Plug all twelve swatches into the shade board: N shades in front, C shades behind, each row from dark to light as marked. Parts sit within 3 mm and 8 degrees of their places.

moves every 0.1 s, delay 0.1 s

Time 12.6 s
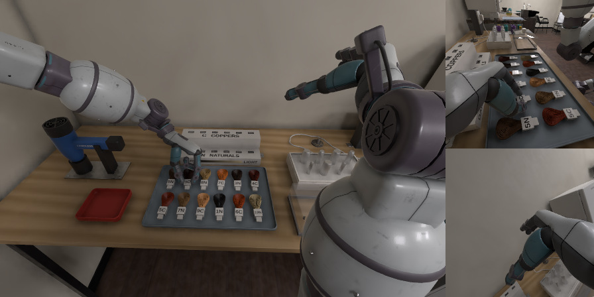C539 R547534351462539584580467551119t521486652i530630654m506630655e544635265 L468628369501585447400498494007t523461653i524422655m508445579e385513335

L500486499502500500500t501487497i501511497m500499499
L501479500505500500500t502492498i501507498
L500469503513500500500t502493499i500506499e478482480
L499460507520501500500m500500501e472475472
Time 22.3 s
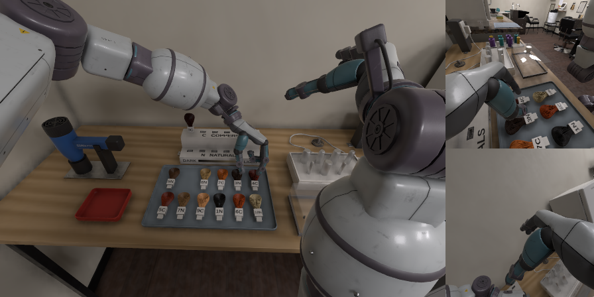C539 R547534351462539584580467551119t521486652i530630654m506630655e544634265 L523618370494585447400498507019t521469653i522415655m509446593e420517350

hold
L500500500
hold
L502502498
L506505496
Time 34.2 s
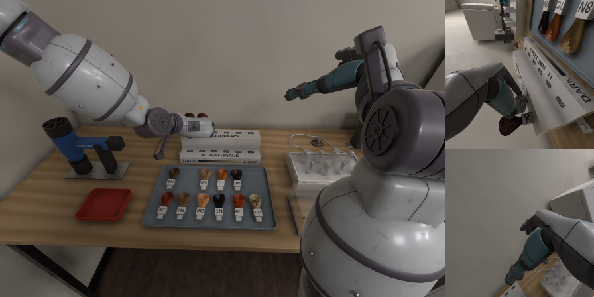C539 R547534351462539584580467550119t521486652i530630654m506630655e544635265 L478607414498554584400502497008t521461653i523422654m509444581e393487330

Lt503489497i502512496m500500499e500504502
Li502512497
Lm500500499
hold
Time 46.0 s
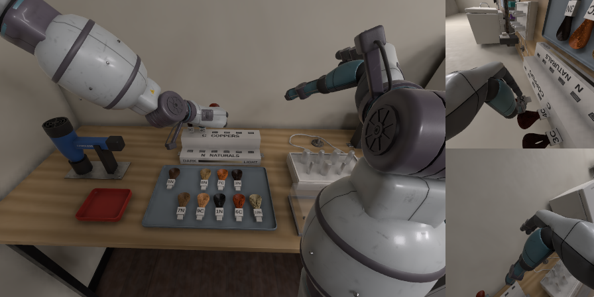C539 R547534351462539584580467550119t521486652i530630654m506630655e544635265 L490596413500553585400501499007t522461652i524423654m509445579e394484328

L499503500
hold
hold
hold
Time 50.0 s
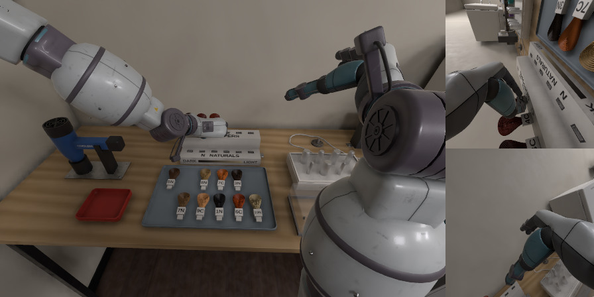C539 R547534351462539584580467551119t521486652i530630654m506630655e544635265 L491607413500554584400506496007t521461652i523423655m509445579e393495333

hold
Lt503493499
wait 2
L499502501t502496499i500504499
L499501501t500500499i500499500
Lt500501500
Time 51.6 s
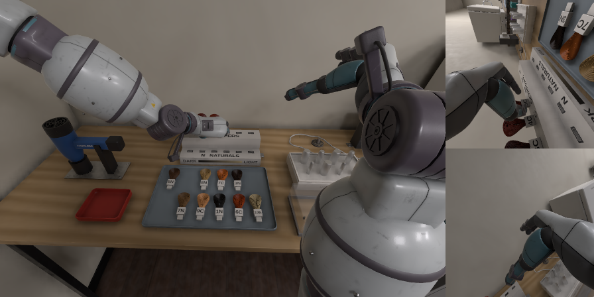C539 R547534351462539584580467551119t521486652i530630654m506630655e544635264 L491603407501558581400506496018t521469653i522414655m509447588e392491331

L509498465474501501500t500500501m500499503
L512499458470501502500
L513500454468502502500m500499502
L513501453467502502500
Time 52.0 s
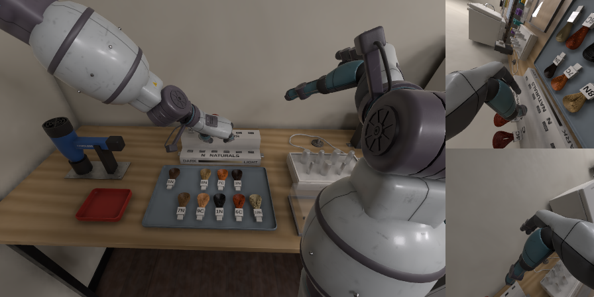C539 R547534351462539584580467551119t521486652i530630654m506630655e544635264 L496604391501584555400503497019t521469653i522414655m509446592e397479326

L512502455467501502500
L511504457467501502500m500500501e524492504
L511506456466502502500e518503509
L510509455466502502500e510516515
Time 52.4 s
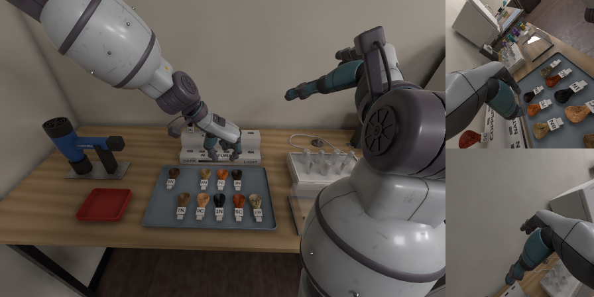C539 R547534351463539584580467550119t521486652i530630654m506630655e544635265 L501606370500599512400500498019t521469654i522414655m509446593e406471325

L510511456467502502500e500530521
L509514458468502502500e493542525
L508515466471501501500e491549525
L507516475475501501500e492551523
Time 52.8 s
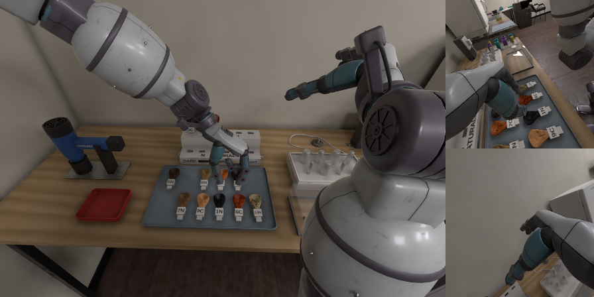C539 R547534351463539584580467550119t521486652i530630654m506630655e544635265 L505610350497594467400498502019t521469654i522414655m509446593e408481333

L506516484483501501500e494543518
L505515491490500500500
L505511495
L503508497
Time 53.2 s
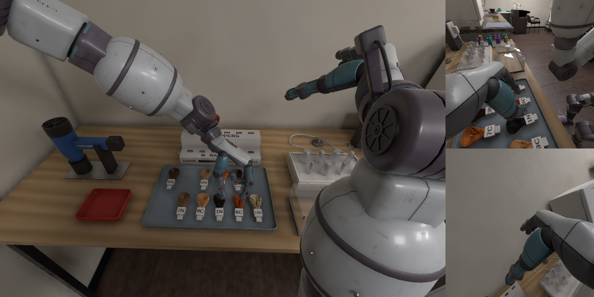C539 R547534351463539584580467551119t521486652i530630654m506630655e544635264 L507616343496585447400498503019t521469654i522414655m509446593e406497340

L502504499
hold
hold
hold
L504503497500501500500
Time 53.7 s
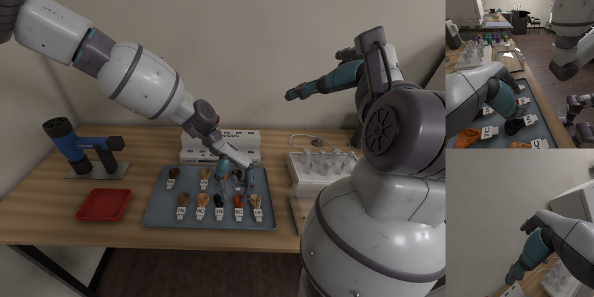C539 R547534351462539584580467551119t521486652i530630654m506630655e544635264 L508618342497585447400498503019t521469654i522414655m509446593e407499341

L507506495500502500500
L508509495e506508505
L507509496e501511504
L504509497e499514504
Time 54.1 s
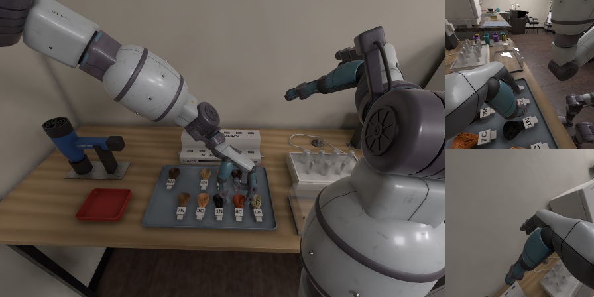C539 R547534351462539584580467550119t521486652i530630654m506630655e544635264 L510620341496585447400498505019t521469654i522414655m509446593e409501343

L501509499e497512503
L500508500e497509502
L500509500
L500506500
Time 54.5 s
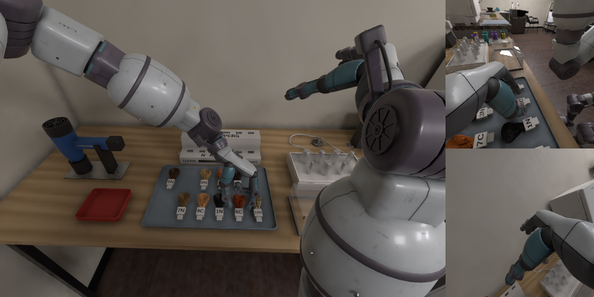C539 R547534351462539584580467551119t521486652i530630654m506630655e544635265 L511624340496585447400498505019t521469654i522414655m509446593e408506344

L500504500
hold
hold
hold
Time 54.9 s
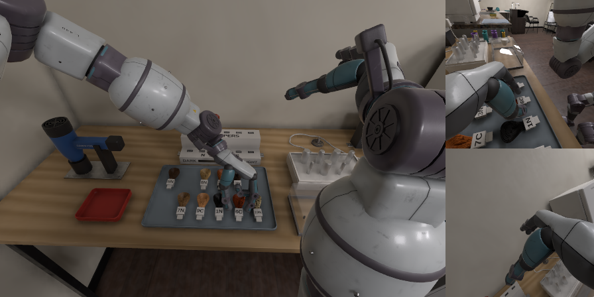C539 R547534351462539584580467551119t521486652i530630654m506630655e544635265 L511625340496585447400498505019t521469654i522414655m509446593e408507344

L500501500
L500502500
L500502501
hold
L500500500
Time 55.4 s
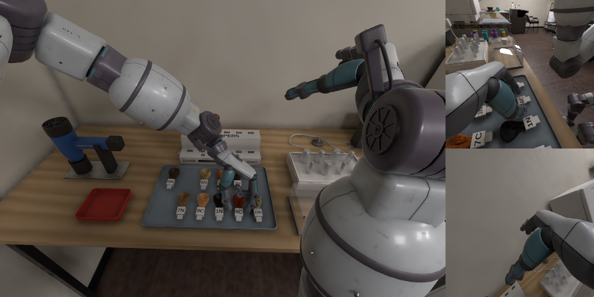C539 R547534351462539584580467551119t521486652i530630654m506630655e544635265 L511626340496585447400498505019t521469654i522414655m509446593e408507345

hold
hold
L500502500
L500503500
hold
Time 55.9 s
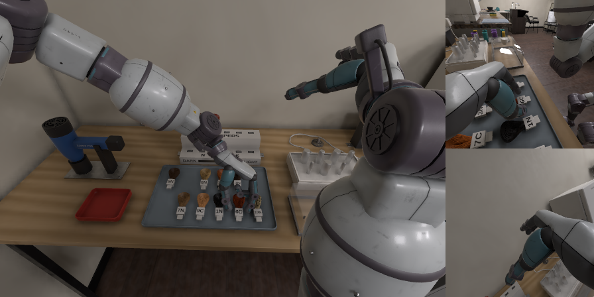C539 R547534351462539584580467551119t521486652i530630654m506630655e544635265 L511626340496585447400498505019t521469654i522414655m509446593e409507345

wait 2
L500501500
L500502500
L500502500
hold
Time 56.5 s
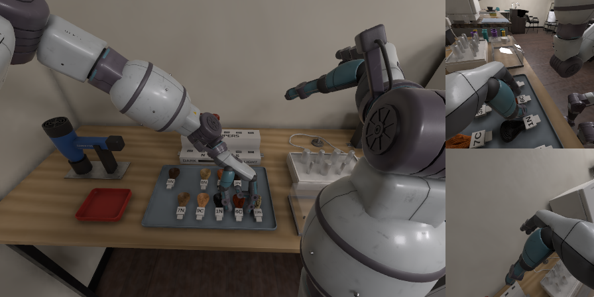C539 R547534351462539584580467551119t521486652i530630654m506630655e544635265 L511627340496585447400498505019t521469654i522414655m509446593e409508345

hold
L500501500t500497500i500502500
L500502500t501494500i501505500
L500502500i501505500
Lt500495500i500505500
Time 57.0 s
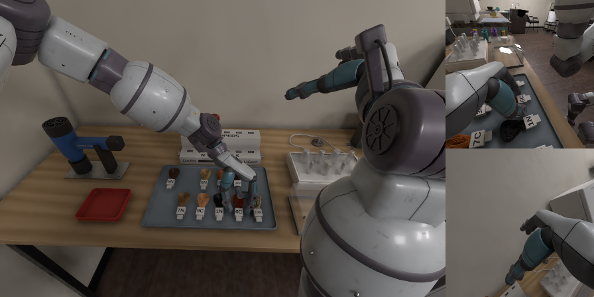C539 R547534351462539584580467551119t521486652i530630654m506630655e544635265 L511628340496585447400498505015t521466654i523416655m509446593e409508345

Lt500495500i500505500
Lt500495500i501505500
Lt500498499i501502499
Lt500494498i501506498m500500498
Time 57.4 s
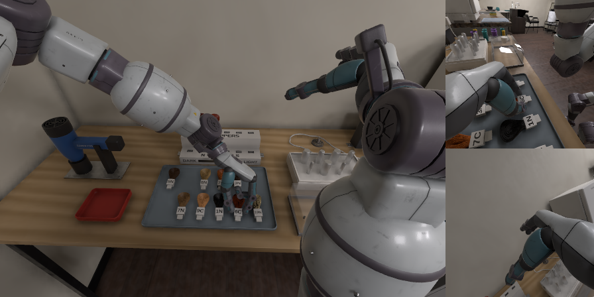C539 R547534351462539584580467551119t521486652i530630654m506630655e544635265 L511628340496585447400498505008t522462654i523421655m509446593e409509345

Lt500490497i501510497m500501496
Lt501488497i501511497
Lm500500496
Lm500500496
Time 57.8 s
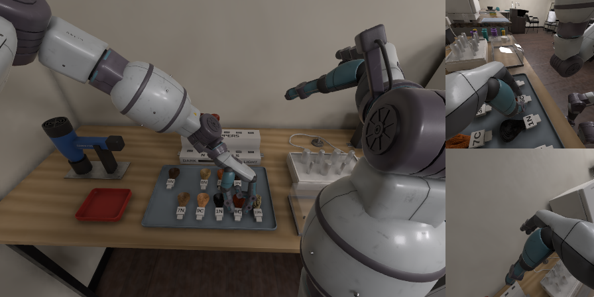C539 R547534351462539584580467551119t521486652i530630654m506630655e544635265 L511628340496585447400498505007t521461653i523422655m509447590e409509345

Lm500500496
L500496500m500500496
L500491500
L500485500501500500500m500500496
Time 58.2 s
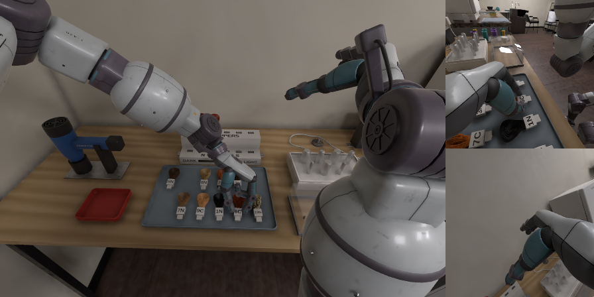C539 R547534351462539584580467551119t521486652i530630654m506630655e544635265 L511627340496585447400498505007t521461653i523422655m509446585e409508345

L500481501503500500500
L499475505508500500500m500499497
L498470511514500499500
L497463521521500499500t502487496i502512497m500499498e489457478
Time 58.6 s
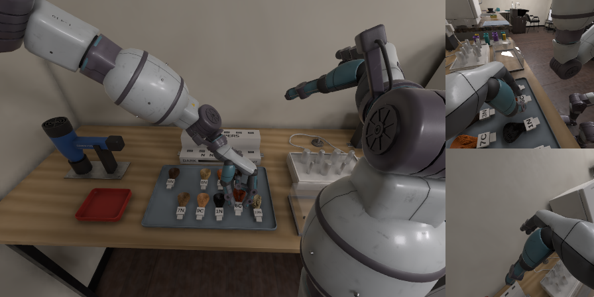C539 R547534351462539584580467551119t521486652i530630654m506630655e544635265 L511620341496588452400498504007t521461653i523422655m509446581e407501342

L495459530526499499500m500499498
L494458537529499499500
L494463541530499499500
L494471542530499499500
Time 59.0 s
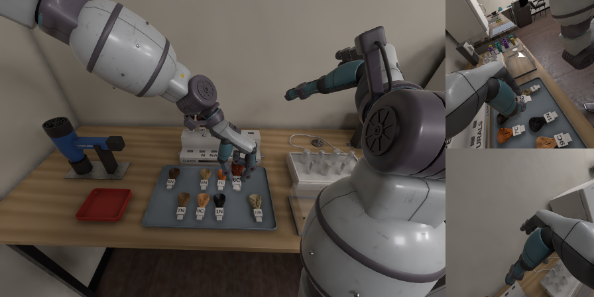C539 R547534351462538584580467551119t521486652i530630654m506630655e544635264 L509604354498599485400498502007t522460653i524422655m509444578e403482331

L494480540529499499500
L496490530523500500500
L498497520515500500500
L498501515511500500500
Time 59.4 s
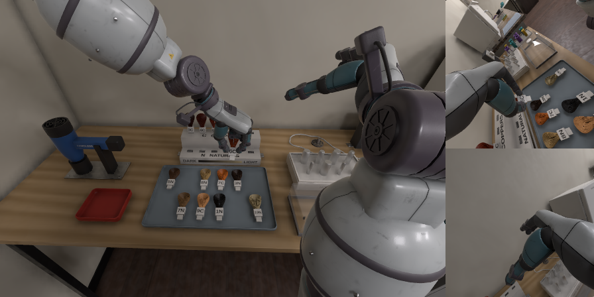C539 R547534351462538584580467551119t521486652i530630654m506630655e544635265 L507594372499597524400499500007t522460653i524422655m509444578e407466322

L498501514510500500500
L499500513510500500500
L499500515512500499500e509495499
L497501526518499499500e503503503
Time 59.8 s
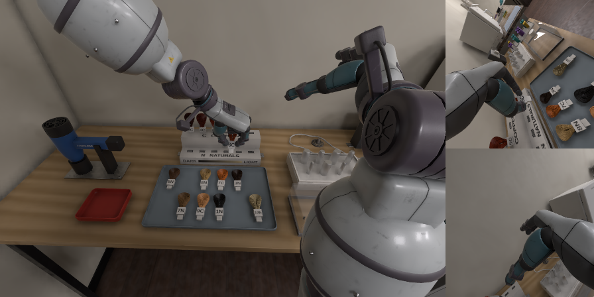C539 R547534351462539584580467551119t521486652i530630654m506630655e544635264 L506594378500593538400499500007t522460653i524422655m509444578e412462320

L495502538525499499500e497513510
L494503543528499499500e488525517
L495503542529499498500e477538521
L496503537525499499500e472547522
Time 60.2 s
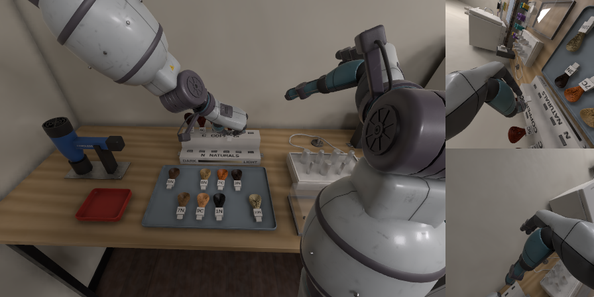C539 R547534351462539584580467551119t521486652i530630654m506630655e544635265 L505594393500576565400501499007t522460653i524422655m509444578e410467324

L497503531520499499500e470548519
L498503526513500499500e475540514
L498506520507501499500e485530510
L499506515e492518506
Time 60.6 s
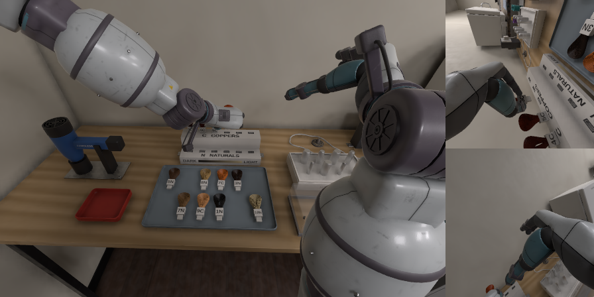C539 R547534351462539584580467551119t521486652i530630654m506630655e544635264 L503594408499555583400502498007t522460653i524422655m509444578e400484331

L499507510e497512505
L500506505e499509504
L500503502
hold
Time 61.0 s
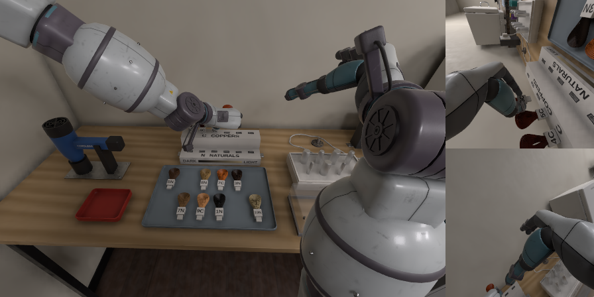C539 R547534351462539584580467551119t521486652i530630654m506630655e544635264 L502597413500553585400502498007t522460653i524422655m509444578e398490334

L500501499
Lt503488497
hold
hold
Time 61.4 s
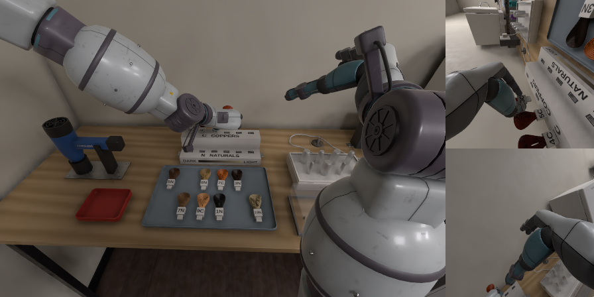C539 R547534351462539584580467551119t521486652i530630654m506630655e544635265 L502598413500553585400502498007t522460653i524422655m509444578e398491334

L500505501500498498500
L501509501500497497500
L501510501500497497500
L501506500
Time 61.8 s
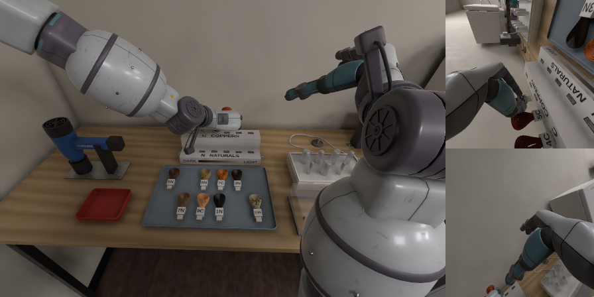C539 R547534351462539584580467551119t521486652i530630654m506630655e544635265 L502600413499553585400505496007t523461653i524422655m509444578e398493335

L500503500
hold
hold
L500500500499500500500
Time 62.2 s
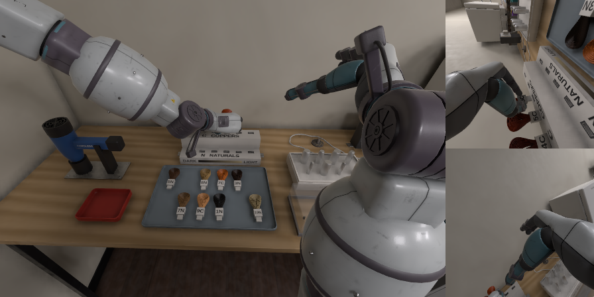C539 R547534351462539584580467551119t521486652i530630654m506630655e544635265 L502601413499553585400506495007t523461653i524422655m509444578e398495336

hold
hold
hold
hold
L500501501500501502500t501489497i501511497
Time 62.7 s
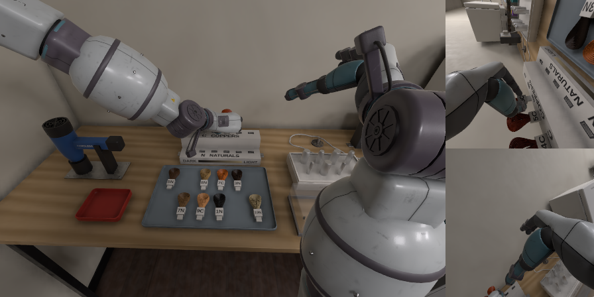C539 R547534351462539584580467551119t521486652i530630654m506630655e544635264 L502601413499554584400506495007t523461653i524422655m509444578e398495336

L500502501500501503500t501490497i501510497
L500502501
L500502501500500501500
L500503500t501490498i501509498
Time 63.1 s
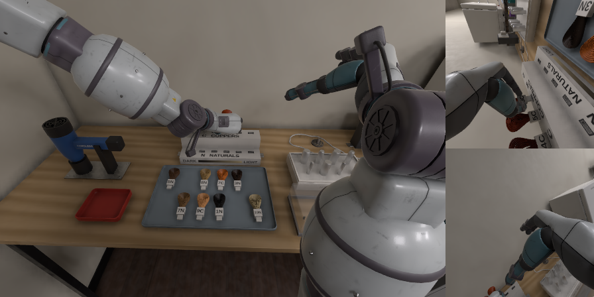C539 R547534351462539584580467551119t521486652i530630654m506630655e544635264 L502602413498554584400503496008t522461653i523422655m509444578e399494336

hold
L500502500
hold
L500502500
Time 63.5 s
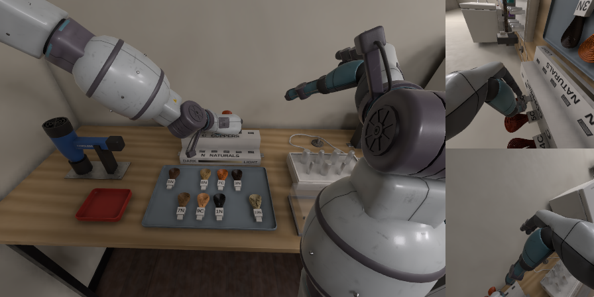C539 R547534351462539584580467551119t521486652i530630654m506630655e544635264 L502603413498554584400503496008t522461653i523422655m509444578e400494336

L500502500
L500502500
hold
L500501500
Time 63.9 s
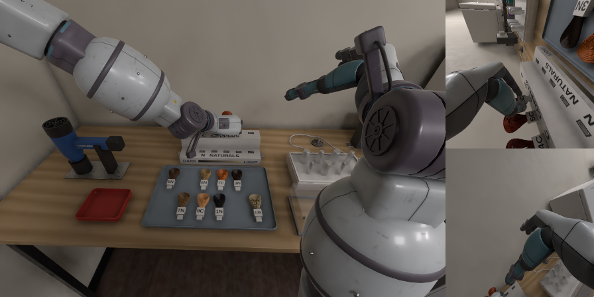C539 R547534351462539584580467551119t521486652i530630654m506630655e544635265 L502604413498554584400503496008t522461653i523422655m509444578e400495337

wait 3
L500502501t502489497i502512497
L500504501t502488496i502513496
L500505500499500501500
L499506500
